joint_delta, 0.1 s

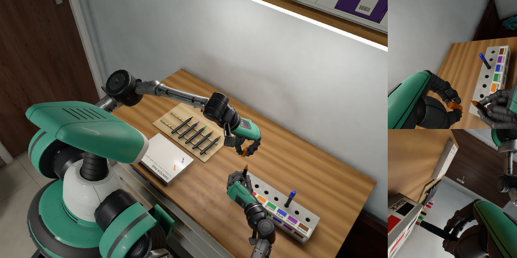R joints 141 109 -123 124 155 -46 -161, 497 -258 129, 89 41 -19, -42 91 1, 8, tips 15 34 124, 24 57 126, 6 57 125, -11 43 56, -22 42 50. L joints 140 -8 -86 67 93 -73 43, 507 -234 246, 1 1 -100, -79 61 0, 7, tips 16 -35 124, 24 -57 126, 6 -59 125, -10 -43 56, -22 -42 51. Torso joints 104. Base. Camera -3 -497 970, 48 46 -75, 71 -71 2

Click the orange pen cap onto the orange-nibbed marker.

R494501503505490507506492t502516494i498491497m500493497r500500500l500500500 L499490499493498501503493t502489496i498506498m500506497r500501500l500500500 B500500500
